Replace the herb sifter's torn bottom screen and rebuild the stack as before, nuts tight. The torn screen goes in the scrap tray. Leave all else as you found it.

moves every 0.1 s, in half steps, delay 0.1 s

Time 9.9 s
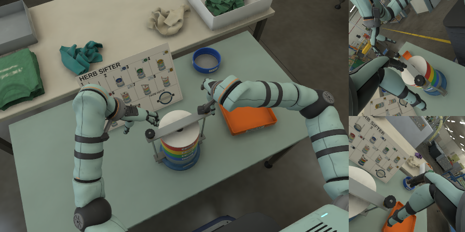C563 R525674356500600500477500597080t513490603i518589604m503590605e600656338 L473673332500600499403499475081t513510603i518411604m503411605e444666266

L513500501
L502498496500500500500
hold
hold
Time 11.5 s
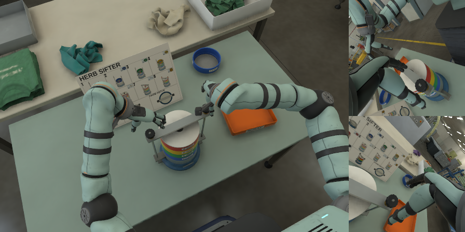C563 R525678355500600500486500599073t513496605i518581606m503582605e599656337 L475678332500600500400500491073t513503605i518419606m504418605e449668270

R501534498500524500500t500512500i500489500m500488500 L502534496502526501500t500489500i500511500m500512500
R502526496500520500500t500505500i500499500m500496500 L502528496500522500500t500498500i500500499m500501500
R502520496500516500500t501515499i500491499m500494499 L502524496500520500500t501484499i500509499m500506499
R503518499500512500500t500502500i500498500m500498500 L502520496500518500500t500498500i500502500m500502500
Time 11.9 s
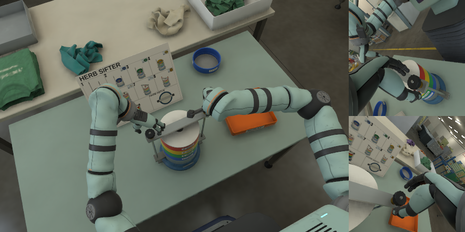C563 R524685355500600500502500600051t513508605i518571606m504571605e598655337 L475685332501600500400501509052t513493605i518429605m504429605e451669271

R503510499500508500500t500503500i500496500m500495500 Lt500496500i500505500m500505500
Rt500512498i500491499m500494500 L501500498t500491499i500507500m500504500
Rt502531491i499479496m500489498 Lt502472493i500519497m500509498
Rt500505500i500496500m500498500 Lt500496500i500503500m500502500
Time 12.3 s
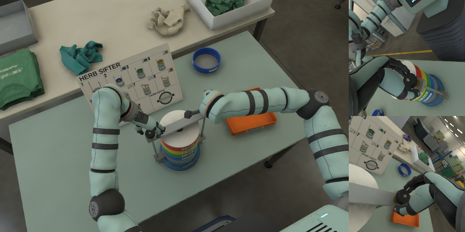C563 R525688356500600500509500600041t513514604i518567605m504567605e597655337 L475688332501600500401501517042t513487605i518433605m504432605e452670272

Rt500496501m500499501 Lt499504501m500501501
R502496501502498501500m500496501e496514500 Lt500505501m500504501
Rm500490500 Lm500511500
R501496498500498500500t501513498i500493499m500497499 L504496497499498502500t500499500m500507500
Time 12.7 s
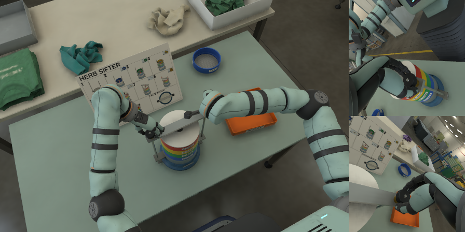C563 R524688356500600500508500600034t513516605i518562605m504563605e597656337 L475688332501600500401501516035t512483605i518437605m504436605e452670272

Rt502526493i500485496m500497498 L502496496t501486497i500508499m500501499
Rt502530491i499482495m500497497 Lt502475493i499516497m500502498
R501496498500496500500t502530490i499483495m500493497 L499498497502496501500t502476493m500504498
R503496499500470500500t503530489i499482494 L503496499502472501500t503477493i499514496m500506497
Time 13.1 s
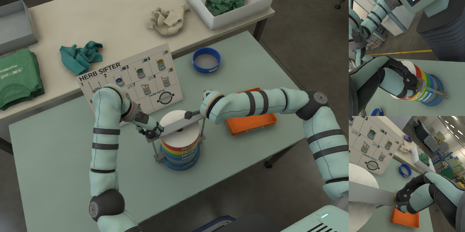C563 R524688355500600500507500600027t513519604i518559605m503558604e597656337 L475688332500600499401500516028t512480604i518440605m503440605e452670272

R503496499500442500500 L504496497500442500500t503481495i500513497m500506498
R503496499499418502500 L504496497500416500500
R503496499499400502500t503529489e543590489 L503496499500400500500t503478493i500514496
R503496499502394501500 L501498498501394498500t503474491i499516495m501506498
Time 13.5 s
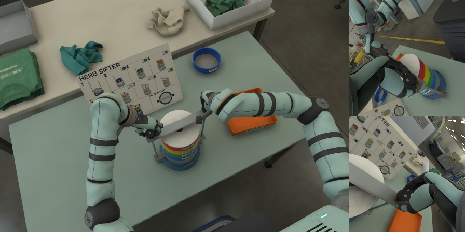C563 R524688355500600499458501591026t513520604i517559605m503558604e605673336 L476688332499600499406499465027t512480604i518440605m503441604e445679262

R503496499502394501500 L501498498503394499500t503471489i498517494m501507497
R503496499500394500500e501544489 L501496498502394501500
R503496499500392500500 L501496498500394500500
R503498499500392500500 L503498499501394498500m500507498e488474497
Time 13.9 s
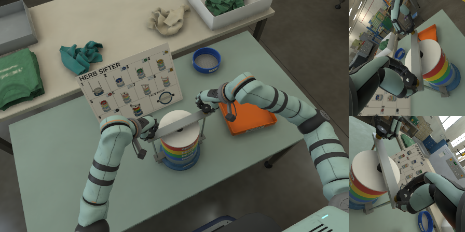C563 R525688355501600500405501532026t513521604i517560605m503558604e607682334 L476688332499600499461499408026t512480604i518440605m504441604e438680254

R501496498500392500500 L503496499501394498500
R501496498500392500500 L500496500500394500500
R501496498500392500500e430460503 L500498500500392500500
R501496498500394500500 L501498498500392500500
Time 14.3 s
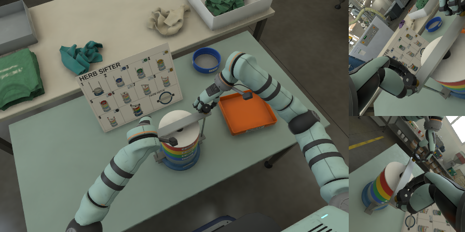C563 R525688356500600500408500461026t513521604i517560605m503559604e600679335 L476688332500600499531499405026t512480604i517440605m503441604e438672257

R501496498500402500500 L501496498500400500500
R501496498503440499500 L500496500499438502500
R502496496503480499500 L498496499499478502500
Rt503527490i500479493m501491497 L499496497
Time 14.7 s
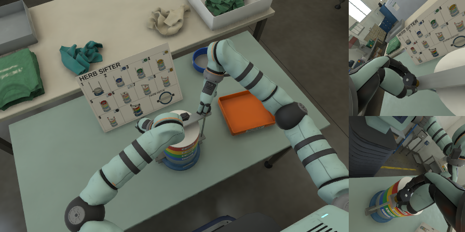C563 R524688356499600499453499412026t512521604i517560605m503559604e586668335 L476688332500600500583500445026t511479604i517440604m503441604e444654265

hold
Rt503521493i499484496m501493498 Lt504478493i500514496m500505498
Rt501507498i499495499m500498499 L499496497500502500500t501492498i500505499m500502499
R502496496500508500500t500499500i499501500m499500500 L499496497500508500500t500501500i500499500m500499500e498522499
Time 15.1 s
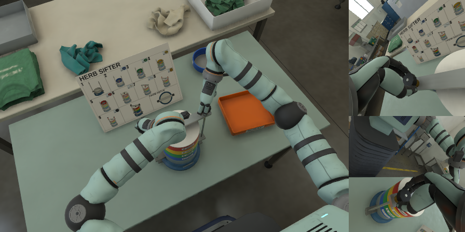C563 R524688356500600500454500411026t512521604i519560605m503559604e586668335 L476688332500600500584500446026t512480604i517440605m503441604e444653266

R502496496500532500500t500499500i500501500m499501500e526512506 L501496498498532499500e489548490
R501496498501560498500t500499500i499502500m500502500 L501498498498558499500t499501500i499498500m500498500
R501498498501584498500t501499500i499502500m500503500 L501498498500582500500t499501500i500498500m500497500
R502498496500602500500t501495500i499505500m500505500 L501498498500600500500t499505499i500495500m500495500
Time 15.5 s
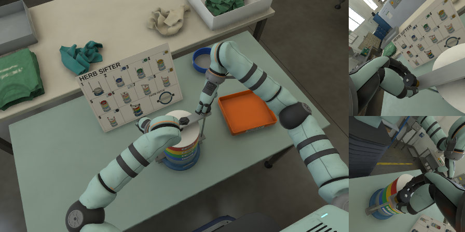C563 R524688356501600500434500424030t511518604i518562605m502561605e592671336 L476688332500600500569500428031t512482604i517439605m503439604e441662263

R502496496501610503500t501494500i500505500m500504500e569540494 L500498496500608500500t500505500e488584464
R501496498501610503500t501496500i501503500m501501500 L499498497500610500500i500498501m500498501
R501498498501608503500i501500500 L499500497501610498500t501501501i500501501
R501498498499608502500i500498500m501499501e530488501 L499498497501608498500t501499500e514532504
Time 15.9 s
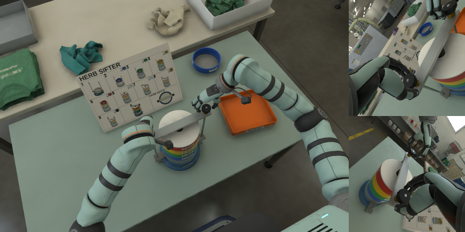C563 R525688356501600500400501495040t512514604i517567605m503565604e607678335 L476688332499600499496499400040t512487604i517434605m503435605e438678255

R501496498499608502500m500500501 L500498500500608500500
R501496498499608502500i500498500 L500498500500608500500
R500496496499608502500t500501500e469448510 L501496498501608498500
R500496496500608500500 L502496496500608500500
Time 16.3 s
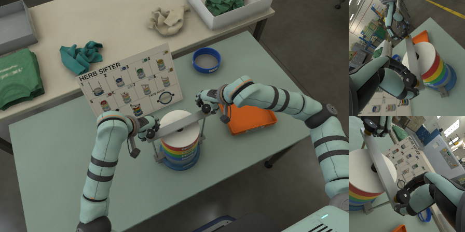C563 R525688356501600499429501570039t513513604i517565605m503564605e610671337 L476688332500600499424499435038t512486604i517436606m503435605e442681259

R500496496500608500500 L504498497500610500500
R501496498500602500500 L503496499502602501500
R501494498503564499500 L501494498502562501500
hold
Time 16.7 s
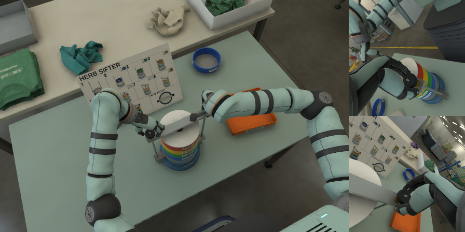C563 R524688356500600500508500600038t513514604i518565605m503565605e597652337 L476688333501600500401501517038t512486604i517436606m503435605e451668271

hold
R504498497498500499500
hold
R501498498t500502500i500498500m500497500 Lt500498500i501504500m501503500
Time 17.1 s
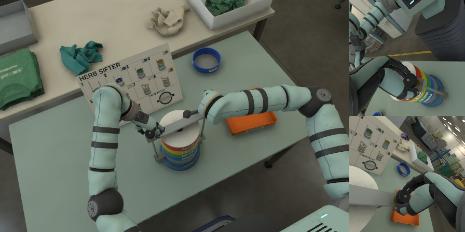C563 R524688356500600500511500599038t513514604i518565605m503565605e596651337 L476688332500600500402500520038t512486604i517436606m503435605e451668272

Rt500508500i500492500m500491500 Lt500492500i501510500m501509500
R502496496500498500500t500511500i500488500m500489500 Lt500489500i500507500m500512500
Rt500503500i500499500m500499500 Lt500490501i500501500m500505500
R501496498500494500500t501510498i500496499m500500499 L501496498500494500500t501497499i499506498m500501499
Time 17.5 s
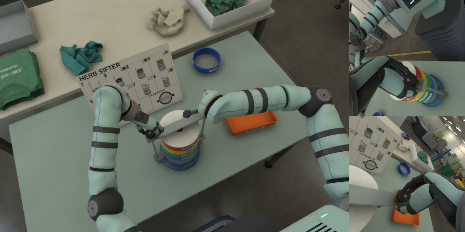C563 R524688356500600500511500599029t513517605i518560606m503558606e596651337 L476688332500600500402500520029t512482605i518440606m504441606e451668272

R501496498500470500500t501520494i499489496m500497497 L501498498500470500500t502486496i499513496m500504497
R501496498500442500500t502526491i499485495m501494496e535568505 L502498496499442502500t502481494i499517495m500507497
R503496499499416502500t502524492m501494497 L501498498499416502500t502480494i499517496e458540452
R503496499499400502500t502526491i499482495m501491498 L501498498500398500500t503478493i499518495m501507498
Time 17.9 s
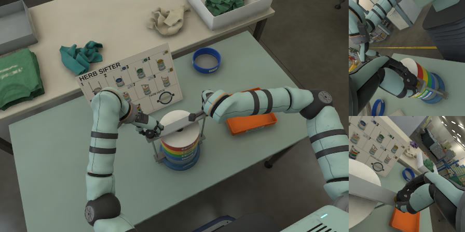C563 R524688355501600499488501599027t513520604i518559605m503558605e601658338 L476688332500600499400500497027t512481604i518441605m503442605e448672268

R503496499502394501500 L499496497503392499500t503475491i499519494m501507497
R503496499502390501500 L499496497503390499500t504473491m500508497
R503496499501390503500t501525491m500491497 L499498497503390499500t504474491e472504461
R503496499499392502500e488538492 L500498496502392501500
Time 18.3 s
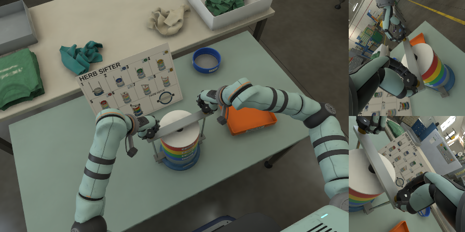C563 R525688355501600500415501552026t514520604i517560605m504558605e611676336 L476688332500600499441499419026t512481604i517442606m503443605e437677254

R500496500500390500500 L502496496500390500500
R500498500500390500500 L501496498501390498500e501456516
R501496498499390502500 L501496498502392501500
R501496498500390500500t499525491i500481494 L501496498502392501500
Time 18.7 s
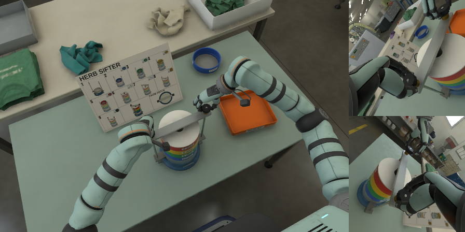C563 R525688356501600500402501482026t515520604i517560605m503558605e605678335 L476688332500600499510499400026t512481604i517441606m503443605e436671254

R501498498500392500500 L503496499500390500500
R501496498500400500500 L504496497500398500500
R501496498500438500500 L501496498501436503500
R501496498501478498500
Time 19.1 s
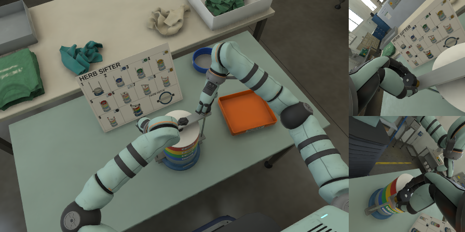C563 R524688356500600500445499416026t513520604i518560605m503558605e589668336 L476688332501600500578499438026t512481604i517441606m503443605e442654264

hold
hold
R501496498502502501500t500519494i499486496m501493498 Lt503480495i500515496m501506499
R501496498502508501500t500507498i500495499m500498499 L502496496500506500500t501493499i500505499m500502500
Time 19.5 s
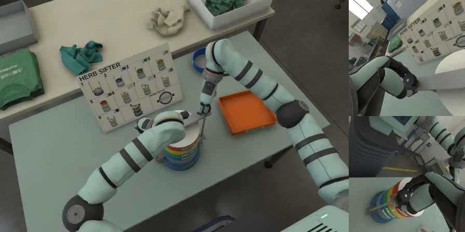C563 R524688356500600500454500411026t513520604i518560605m503558605e587666335 L476688332500600500584500446026t511481604i517442606m503443605e444651265

R502496496500530500500t500499500i500501500m500501500 L502496496500530500500t500501500i500499500m500499500e485542489
R501496498500558500500t500499500i500501500e539540502 L503496499500558500500i499499500
R503496499500584500500t500499500i500502500m500502500 L503498499500584500500t499502500i500499500m500498500
R504498497500602500500t501498500i500502500m500502500 L502498496500602500500t499502500i500498500m500498500
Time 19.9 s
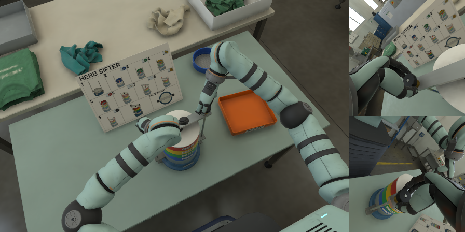C563 R524688356500600500428501430030t512518604i518562605m503560605e596673336 L476688332500600500563499422030t512483604i517440606m502441605e439663260

R504496497500608500500t501494500i500505500m500505500 L500496496500608500500t500505500i500495500m500494500
R502496496499608502500t501495500i499505500e558522494 L499498497500608500500t500504500
R501498498501608503500t500497500i499503500 L499498497501608498500t501502500m501497500
R501498498501608503500i500499500m500501500 L498498499501608498500i500499499e512538503
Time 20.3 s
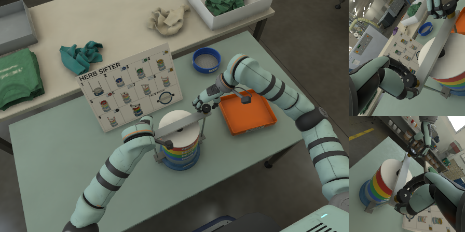C563 R525688355501600500400501495038t513514604i518566605m503564605e607677336 L476688332499600499496499400038t512486604i517436606m502436605e436673254

R501498498499608502500i500498500e511472505 L500498500501608498500t501499500m501500500
R501496498499608502500 L500498500501610498500i500501500
R501496498500608500500 L501496498500610500500
R501496498500608500500 L502498496502608501500
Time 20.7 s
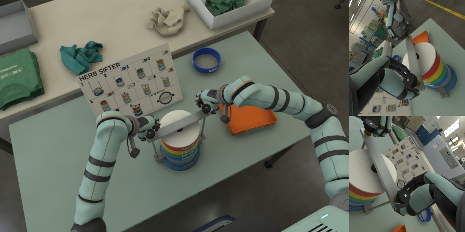C563 R525688356501600500437501577039t513513604i518565605m503565605e608667337 L475688332500600499417500444038t512486604i517435605m503435605e441676260

R500496496500610500500 L502498496502608501500
R500496496500602500500 L501496498500600500500
R501494498502562501500e456452495 L501494498501562503500
R503494499500522500500
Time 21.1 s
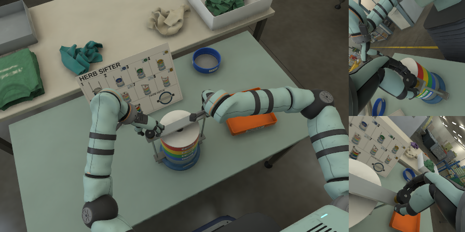C563 R524688356500600499502501600039t513513604i518565605m503565605e599653337 L476688332502600500401502511038t512486604i517436606m503435605e449668270

L504496497
L502496496499500502500
hold
L501498498
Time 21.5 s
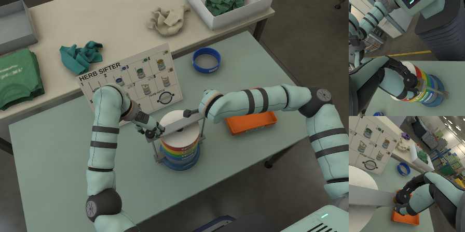C563 R525688356500600500512500599039t513513604i518565605m503565605e597651337 L476688332500600500402500520038t512486604i517436606m503435605e451666271

hold
hold
R500496496
hold
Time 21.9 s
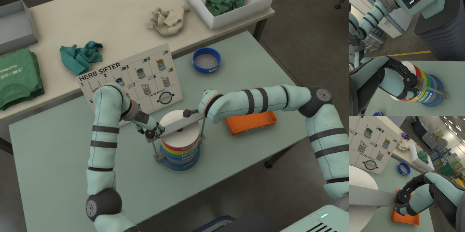C563 R524688356500600499512501599039t513513604i518565605m503565605e596651337 L476688332500600500402500520038t512486604i517436606m503435605e451666271

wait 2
Rt500505500i500494500m500494500 Lt500495500i500507500m500506500
R501496498502498501500t500511500i500488500m500489500 L502496496500498500500t500489500i500512500m500511500
Rt500511500m500488500 Lt500493500i500507500m500506500
R502496496500494500500t500501501i500496500m500495500 L501496498500494500500t501493499i500505498m500500499
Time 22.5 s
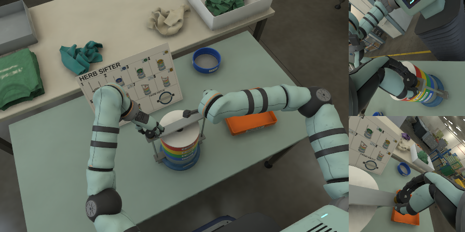C563 R524688356500600500511500599031t513517604i518560606m503560605e596651337 L476688332500600500402500520030t513483604i517440606m503440605e451666271

R502498496500470500500t500505499i500495498m501499499 L501498498500470500500t502483495i500511496m500502498
R502498496500442500500t501516496i499488496m501496497 L502498496500442500500t503474491i499517494m500506497e475542473
R500498496500416500500t501526492i499482494m501493497 L502496496500418500500
R502498496500398500500t502527491i499481494m500491497 L502496496500400500500t504473491i499519494m500508498
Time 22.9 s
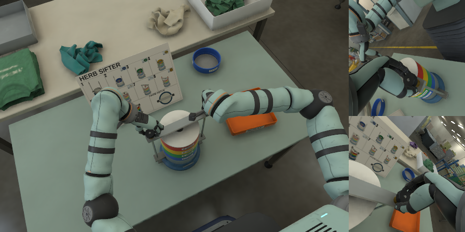C563 R524688356500600500488500599028t513517605i518559606m503558606e601658338 L476688332500600499400500496027t512481604i518441605m503442604e447671268

R504498497500392500500t502528490i499480493m500490496e542578491 L502496496502392501500t504474491
R504498497502392501500 L502496496503392499500
R503498499501392503500t502527491 L502496496501392498500e475504464
R503498499499390502500i500479493m501490497 L501496498500392500500
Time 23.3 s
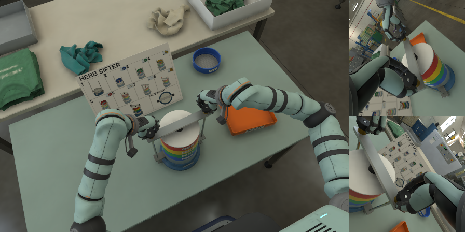C563 R524688355501600500415501552026t513519604i517559605m503558605e611676336 L475688332500600500441499419026t512480604i518441605m503442605e437677254

R503498499500390500500e466520497 L503496499500392500500
R503498499500390500500 L504496497500392500500
R503498499499390502500 L503496499500392500500e513448533
R503498499500392500500 L503496499500392500500
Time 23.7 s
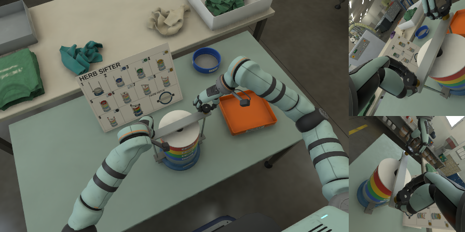C563 R524688355501600500404500471026t513519605i518558606m503557605e602676336 L476688332501600499520499402026t511480604i518441605m503442605e436667256

R501498498500392500500 L503496499499392502500
R501498498500400500500 L503496499499398502500
R502498501502438501500 L502496501499436502500
hold
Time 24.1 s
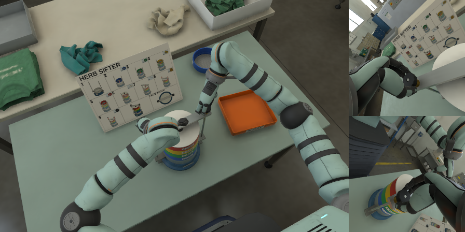C563 R524688355499600499450499413026t514519605i518558606m503557605e587666335 L476688332501600501582500443026t510480604i518441605m503442605e444651265

R501498498501498498500 Lt507474491
L501496498499500502500
Rt500524492i499481494m501492497
Rt500526491i499480494
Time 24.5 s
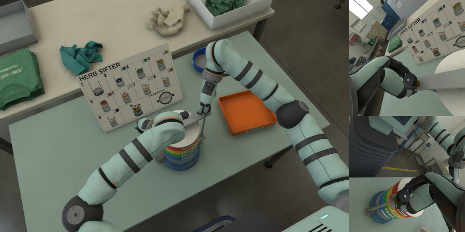C563 R524688355499600500454499411026t514519605i518558606m503557605e587666335 L476688332500600501584500446026t512480604i518441605m503442605e444650265

Rt500521494i499484496m501493498 L502496501t504480494i499515496m501505498
Rt500507499i500495499m500498499 Lt501493499i500505499m500502500
R503498499501508498500t500499500i500501500m499500500 L502496501499506502500t500501500i500499500m500499500
R503498499501532498500t500499500i500501500m500501500 L502496501499532502500t500501500i500499500m500499500
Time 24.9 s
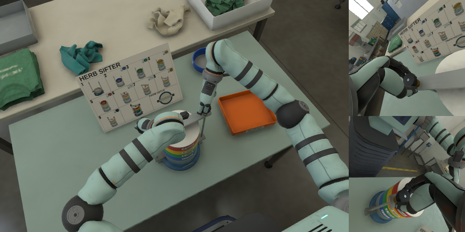C563 R524688355500600500452500412028t514518605i518559606m503558606e587666336 L476688332500600501583500445028t511482605i518440605m503442605e444651265

R503498499500558500500t500499500i500502500m500502500e539540502 L503496499498560499500t500501500i500498500m500498500e474568475
R503498499500584500500t500498500i500502500m500503500 L502498496498584499500t500501500i500498500m500498500
R501496498500602500500t500495499i500505499m500506499 L500498496500600500500t500505500i500495500m500494500
R502496496501608503500t500496500i499505499 L500498496500608500500t501505500i500497500m501494500
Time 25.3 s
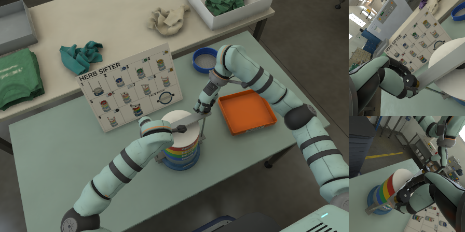C563 R524688356501600500416501446032t513516605i518562606m503560606e596673336 L476688332501600499547499412032t512484605i518438605m503439605e439662260

R502496496501608503500t500498500i500503500e562522496 L499498497500610500500t501503500m501497500
R503496499499608502500 L498498499501610498500t501500500e502556486
R501498498499608502500t499501500i500499500 L498500499501608498500
R501498498502608501500e511472505 L501500498500608500500
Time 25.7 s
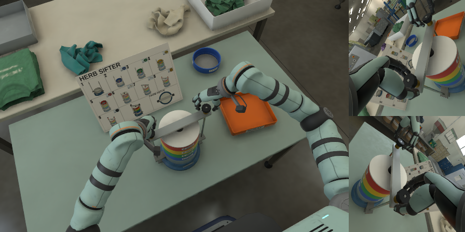C563 R524688355501600500407501536039t513513605i518566606m503565605e611675336 L476688332500600499456499410039t512487605i518436605m504435605e437677254

R501496498502608501500 L501498498500608500500
R501496498499608502500 L501496498501608498500
R501496498499608502500 L501496498501610498500
R500496496500608500500 L501498498502610501500
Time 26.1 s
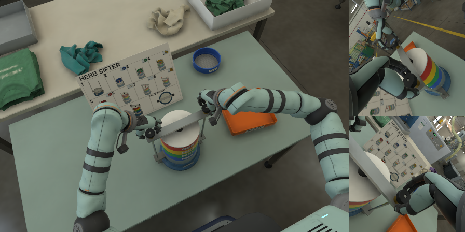C563 R524688356500600500464500593038t512514605i518565605m503565605e606663338 L476688332501600499404501472038t513486605i518436605m504435605e444674263

R500496496500602500500 L501496498501600503500
R502494496501562498500 L501496498501560503500
R504494497501522498500 L504496497501520503500
R502496496
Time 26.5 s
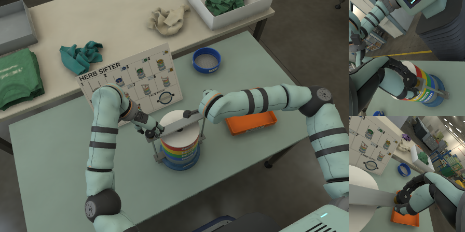C563 R524688356500600500511500599038t512514605i518565605m503565605e597651337 L475688333501600500402501520038t513486605i518436605m504435605e450666271

L502496496
Rt500503500i500497500m501498501 Lt500497500i500503500m500503500
R501496498500498500500t500509500i500492500m501492501 Lt500491500i500509500m500508500
Rt500512500i500488500m500489500 L501496498500498500500t500495500i500505500m500504500
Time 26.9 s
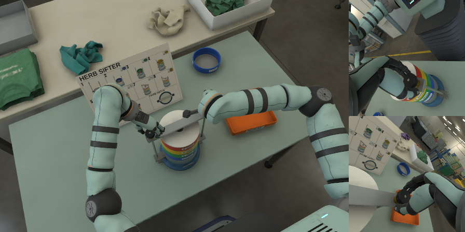C563 R524688356500600500511500599034t513516605i518562605m504563606e596650337 L476688332500600500402500520033t513484605i518438606m504438605e451666271

Rt500502500i500499500m500500499 Lt501492499i499505499
R501496498500494500500t501510497i500496498m500501498 L502498496500494500500t502483496i499511497m500503499
R501498498500470500500t502520494i499489496m500498498e518544504 L502498496500470500500t503474491i499517494m500507497e489524490
R502498496500442500500t503526491i499485495m500494498 L502496496500442500500t503474491
